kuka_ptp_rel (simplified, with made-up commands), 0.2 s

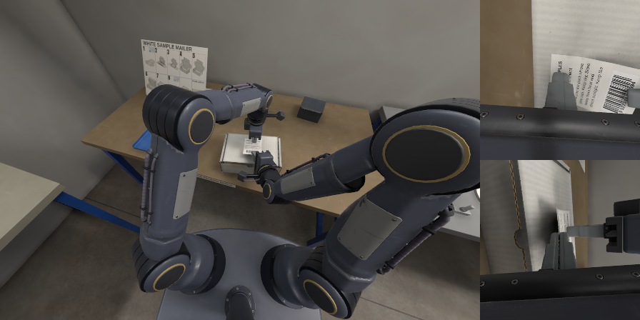R joints -42 29 -8 141 24 -51 -104, 436 -11 106, 87 32 -39, 41 0 91, 0. L joints -41 47 -20 76 -7 62 -62, 528 -8 92, 10 -1 -99, -99 1 -11, 0. Torso joints 390. Base. Head 6 54. Camera 44 7 613, 58 6 -81, 10 -99 0

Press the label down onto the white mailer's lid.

R: PTP_REL {A1 -0.16, A2 -0.40, A3 -0.06, A4 -0.03, A5 0.28, A6 0.40, A7 -0.28}
R: GRIP(13.3)
L: GRIP(0.2)
